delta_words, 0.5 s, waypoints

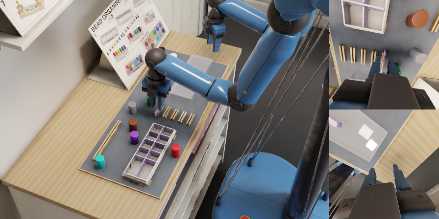R 195 1263 1572, 0 100 0, -37 0 93, 46. L -38 1281 1244, 0 100 0, -92 0 40, 22. Base. Camera 1344, -1 72 69, 100 1 0

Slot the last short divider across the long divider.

R right 0 tipaway 0 L down 28 tipaway 0 B500500500
